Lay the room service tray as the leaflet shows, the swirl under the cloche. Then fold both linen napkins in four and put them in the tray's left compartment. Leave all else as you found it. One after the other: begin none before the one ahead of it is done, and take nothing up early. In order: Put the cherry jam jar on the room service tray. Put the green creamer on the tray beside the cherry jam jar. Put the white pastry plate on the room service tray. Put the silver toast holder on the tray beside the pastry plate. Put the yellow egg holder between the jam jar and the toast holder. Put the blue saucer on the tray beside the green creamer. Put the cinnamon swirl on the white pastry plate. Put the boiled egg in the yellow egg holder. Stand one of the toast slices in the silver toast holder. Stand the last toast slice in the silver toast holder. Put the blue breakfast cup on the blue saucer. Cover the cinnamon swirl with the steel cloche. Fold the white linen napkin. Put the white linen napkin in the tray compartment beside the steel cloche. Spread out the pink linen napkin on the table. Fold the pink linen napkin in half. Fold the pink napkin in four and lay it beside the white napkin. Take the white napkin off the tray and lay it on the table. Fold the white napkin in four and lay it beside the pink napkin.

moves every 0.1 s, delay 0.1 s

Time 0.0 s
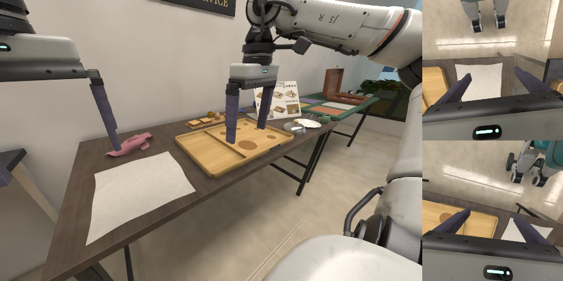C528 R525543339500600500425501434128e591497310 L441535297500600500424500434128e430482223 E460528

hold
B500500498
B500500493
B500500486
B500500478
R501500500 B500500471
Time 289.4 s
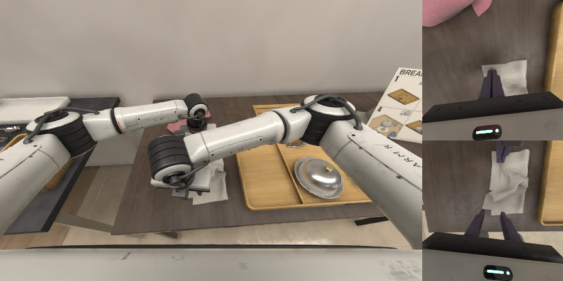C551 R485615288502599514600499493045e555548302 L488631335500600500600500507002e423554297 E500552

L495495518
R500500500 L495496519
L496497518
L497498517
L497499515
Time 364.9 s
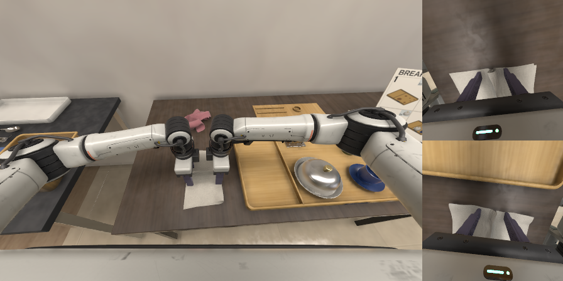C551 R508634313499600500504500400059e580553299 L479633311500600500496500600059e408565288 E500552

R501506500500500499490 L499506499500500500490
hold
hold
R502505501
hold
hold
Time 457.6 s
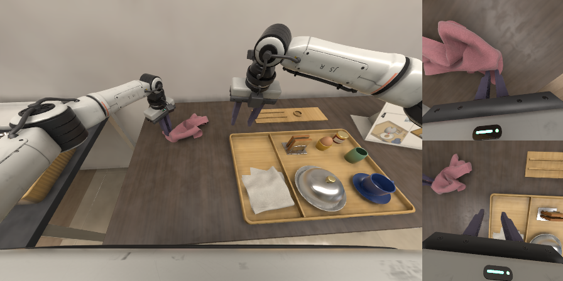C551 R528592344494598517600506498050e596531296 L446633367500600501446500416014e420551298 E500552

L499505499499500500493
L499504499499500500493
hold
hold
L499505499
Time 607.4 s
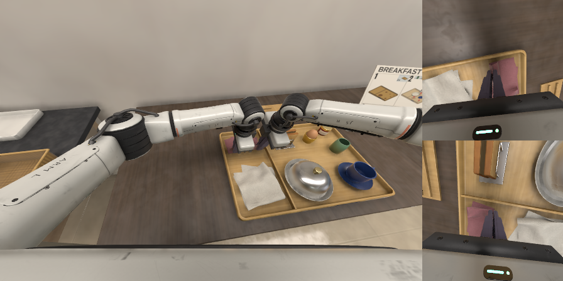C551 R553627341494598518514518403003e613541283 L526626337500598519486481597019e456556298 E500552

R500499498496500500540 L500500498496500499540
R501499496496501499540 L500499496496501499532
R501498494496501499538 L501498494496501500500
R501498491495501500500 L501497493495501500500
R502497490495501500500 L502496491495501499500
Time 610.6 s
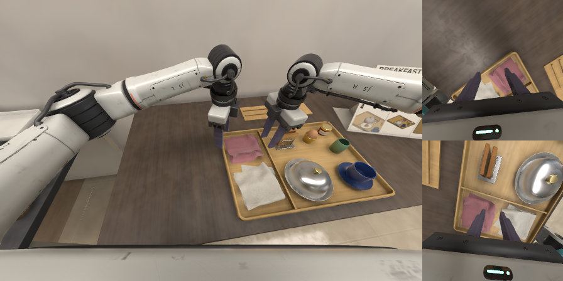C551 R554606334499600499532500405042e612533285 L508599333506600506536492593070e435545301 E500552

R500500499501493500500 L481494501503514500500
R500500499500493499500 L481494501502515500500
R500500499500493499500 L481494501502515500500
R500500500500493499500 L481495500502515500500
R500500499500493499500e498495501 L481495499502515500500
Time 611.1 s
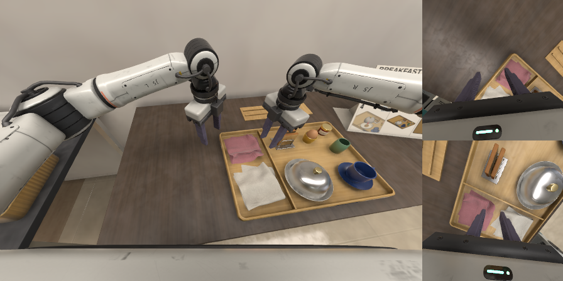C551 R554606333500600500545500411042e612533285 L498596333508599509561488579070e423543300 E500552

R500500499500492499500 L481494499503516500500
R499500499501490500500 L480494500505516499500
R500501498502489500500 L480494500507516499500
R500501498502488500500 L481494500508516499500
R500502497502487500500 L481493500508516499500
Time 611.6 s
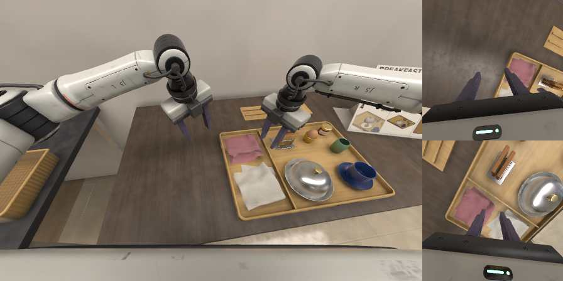C551 R554606332500600502561501421042e612532285 L487592333513598517581479555070e409543295 E500552

R500503496502487500500 L481493500507517499500
R500503494502488500500 L480494499507517499500
R500503494502488500500 L481494499508516498500
R500504494502487499500 L481493499508516498500
R501504494502487499500 L482494499508517499500
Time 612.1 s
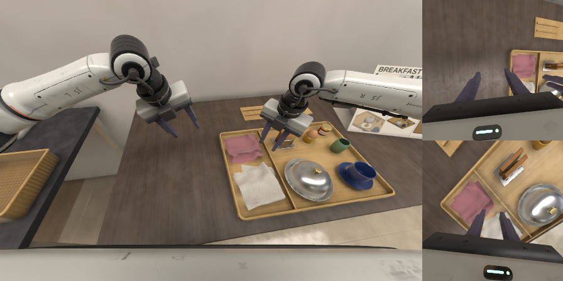C551 R554608329500600506579504439042e615532282 L476588332523594526593471523070e394543286 E500552

R501504494502488500500 L483495498508517499500
R500504494501488500500 L484495498508517499500
R500504494501487500500 L484496497508516499500
R500505494502487500500 L485497497508516498500
R500505494502488500500 L486497498508515498500
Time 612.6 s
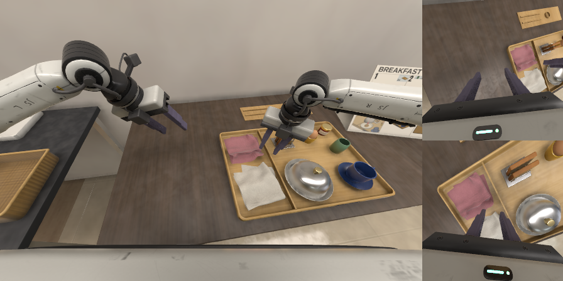C551 R554610326498600509591505460042e618534279 L467586331534588532594468487070e381544273 E500552

R501504495502489499500 L487498498509514499500
R501503496503489499500 L488499498511512499500
R500504496503489499500 L488499497511511499500
R500504496503489499500 L488498498511510499500
R501504497503490499500 L489499499511509499500
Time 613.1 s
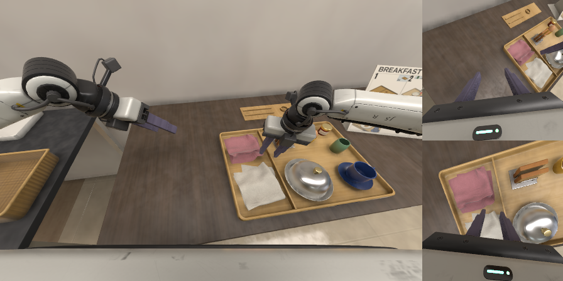C551 R555612324497599514598505481042e620535277 L461585330544581540587472460070e372543259 E500552

R501504497503490499500 L490500498511509499500
R500504496503490499500 L490499498511509498500
R500504496503490499500 L490499498511509498500
R500504496502490499500e503499496 L491499498511509499500
R500505497502490499500e502499497 L492499498510509499500
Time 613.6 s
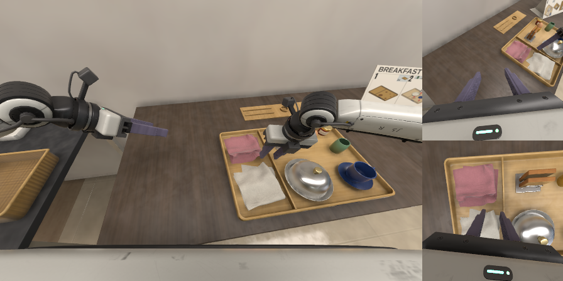C551 R555615322496598519600504502042e622535274 L455584329554569548577482439070e366541244 E500552

R500504497503491499500e503498496 L493500498510509499500
R501504497503491499500e503501495 L493500498510508499500
R501504498503491499500 L493499497510508499500
R500505497502491499500 L493500497509508499500
R500504497502492499500 L494501498509508499500
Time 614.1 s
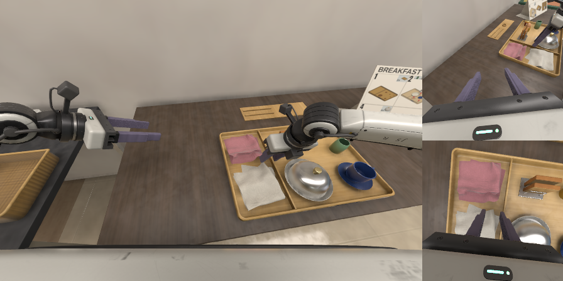C551 R555617320494597523598501518042e624536272 L451585327562560551567492427070e364537234 E500552

R500503498503492499500 L495501498509507499500
R500504497502493499500 L496500498508507499500
R500503498501496500500 L497500498505504499500
hold
hold
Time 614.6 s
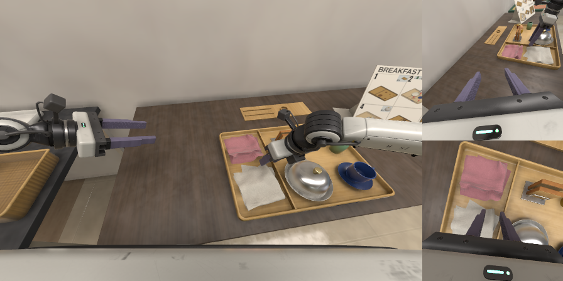C551 R555619319493596525596500527042e625537270 L449585326567553551561500420070e363535230 E500552

hold
R500503501
R500507502
R499511502
R499512502
R499511502
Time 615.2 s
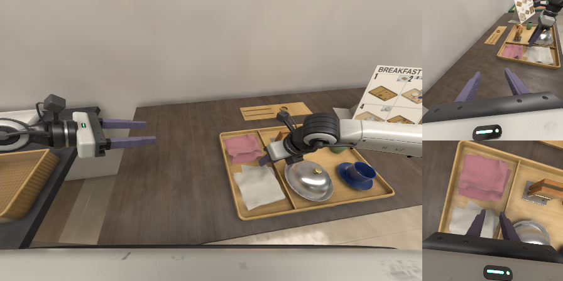C551 R555622320493597525596500527042e624538271 L449585326567553551561500420070e363535230 E500552

R499511502
R499510502
R499509502
R499507501
R500505501
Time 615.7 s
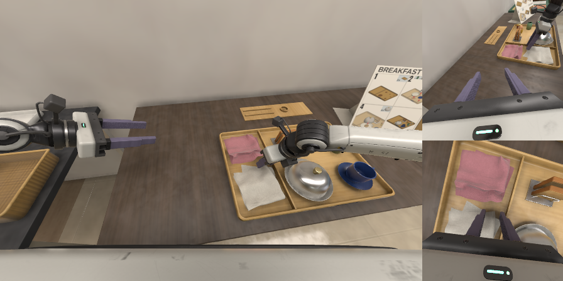C551 R554628321493597525596500527042e623541272 L449585326567553551561500420070e363535230 E500552

R500503501
hold
R500500500499499499500
hold
R500500500500500500500
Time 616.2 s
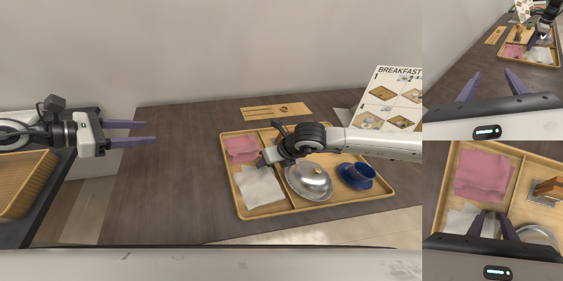C551 R554629321493597524596499528042e623541273 L449585326567553551561500420070e363535230 E500552

hold
R500500499500500500460
R500500500500500500460
R500500500500500500460
hold
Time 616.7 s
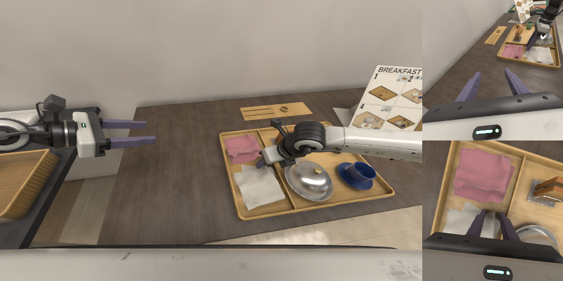C551 R554629321493597525596500528042e623541273 L450585326567553551561500420070e363535230 E500552

hold
R500500500500500500475
hold
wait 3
R500491497499500500500
R500481495498500500500e500490500
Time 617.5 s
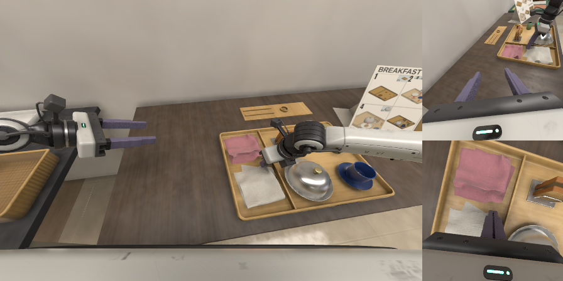C551 R554628321493597524596500528002e623540272 L449585326567553551561500420070e363535230 E500552

R499473493497501499500e502485500
R498469491496501499500e500486501
R498465489496500499500e499485501
R497463488496500499500
R497462487495501499500
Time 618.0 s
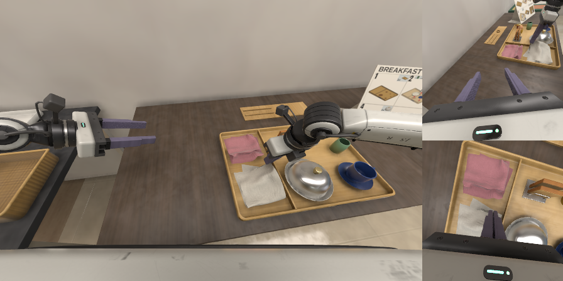C551 R553611316495598519596500527002e624532272 L450584326567553551560500420070e363535230 E500552

R497463486495501498500
R496463487496501498500
R494463488496501499500
R493462489
R493462491498501500500e493481504
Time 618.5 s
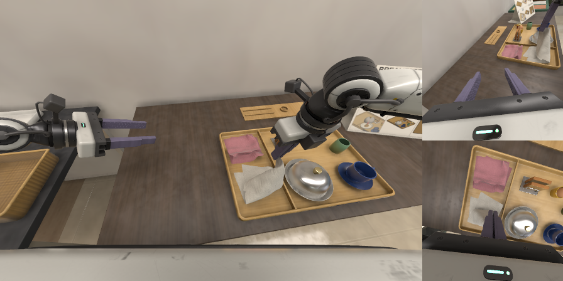C551 R551591309497599512597500525002e623524273 L449585326567553551561500420070e363535230 E500552

R491462492498501500500e492479505
R490462494499502500500
R489462495
R489463496499502500500
R488463498500502500500
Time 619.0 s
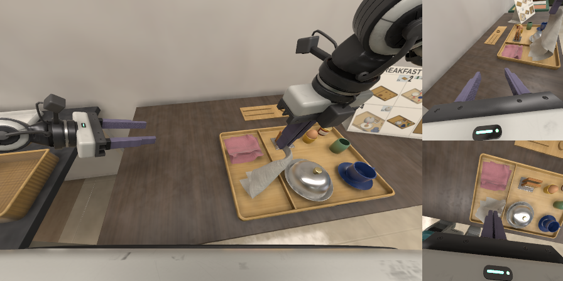C551 R546570305497599511597500523002e618513276 L449585326567553551561500420070e363535230 E500552

R486463500502503500500
R484464503503503500500
R482465507504503501500e482477506
R480467510506503501500e481477505
R478468513507504501500e479479506
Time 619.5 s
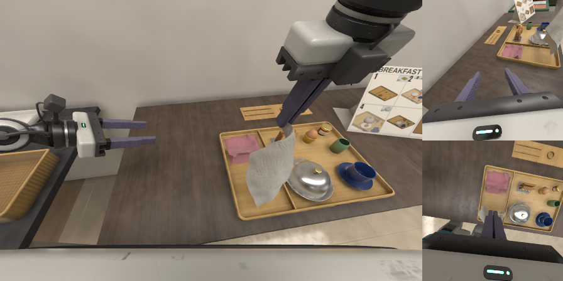C551 R537550307497599516598500517002e608502280 L449585326567553551561500420070e363535230 E500552

R477471516508504501500e477480506
R475474519508504501500
R474479523509504501500
R473485527510505501500
R473492530511506501500
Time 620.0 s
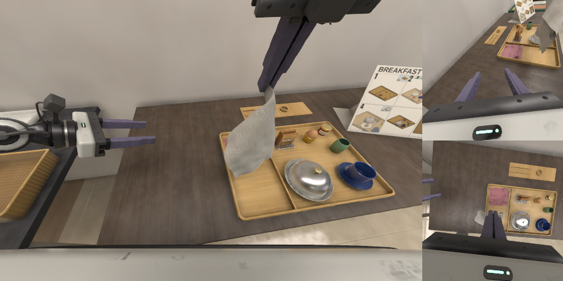C551 R522535319498595533600499508002e594492284 L449585326567553551561500420070e363535230 E500552

R473495531511506500500
R473497532510505500500
R473497532510505501500
R474498532511505501500
R474498531511505500500
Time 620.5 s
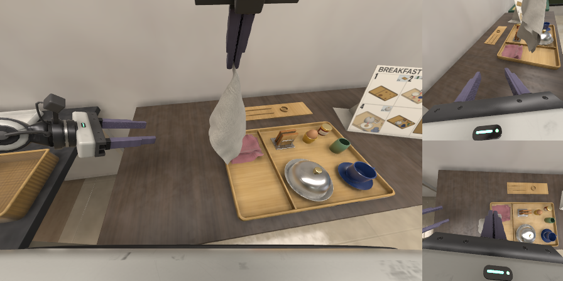C551 R509533334502588548600499499002e578489288 L449585326567553551561500420070e363535230 E500552

R476498528509505500500
R478497525508504500500
R482498522508503500500
R485498519507503500500
R487499515505503501500
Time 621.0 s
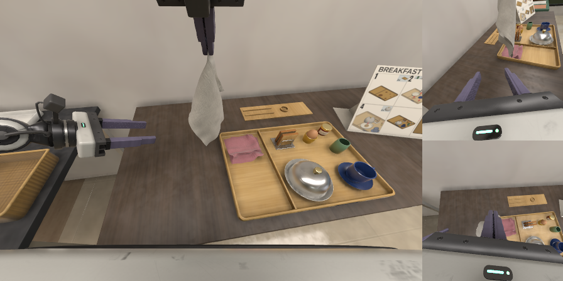C551 R497532348507579560600499490002e563488290 L449585326567553551561500420070e363535230 E500552

R490499511504502501500
R495499507
hold
hold
hold
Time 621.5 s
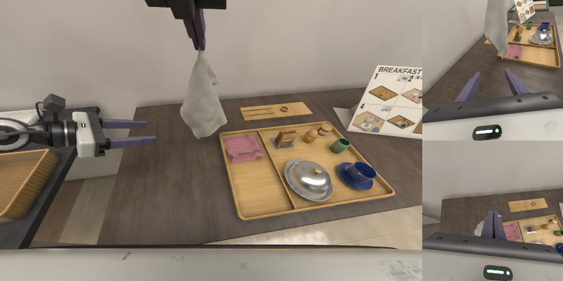C551 R493531352508577564599500488002e560489290 L449585326567553551561500420070e363535230 E500552

hold
hold
hold
hold
hold
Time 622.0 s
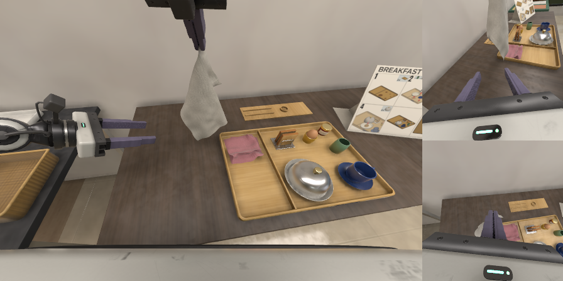C551 R493531352508577564599500488002e560489290 L449585326567553551561500420070e363535230 E500552

hold
hold
hold
hold
hold
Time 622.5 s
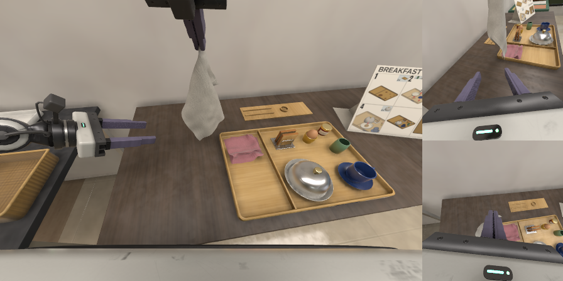C551 R493531352508577564599500488002e560489290 L450585326567553551561500420070e363535230 E500552

hold
hold
hold
hold
hold
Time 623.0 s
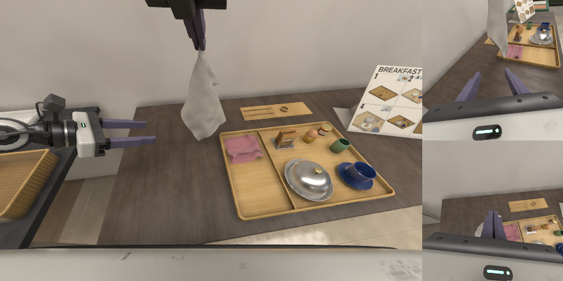C551 R493531352508577564599500488002e560489290 L449585326567553551561500420070e363535230 E500552

hold
hold
hold
hold
hold
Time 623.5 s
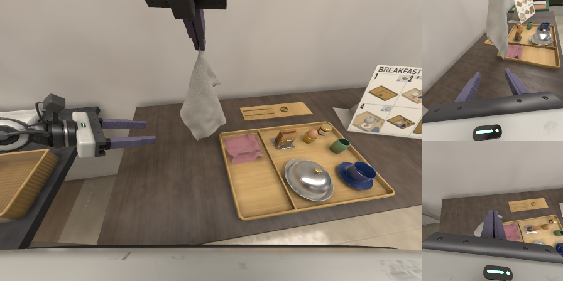C551 R493531352508577564599500488002e560489290 L449585326567553551561500420070e363535230 E500552

hold
hold
hold
hold
hold
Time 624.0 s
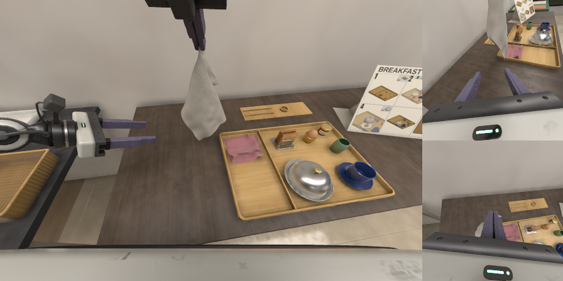C551 R493531352508577564599500488002e560489290 L449585326567553551561500420070e363535230 E500552

hold
hold
hold
hold
hold
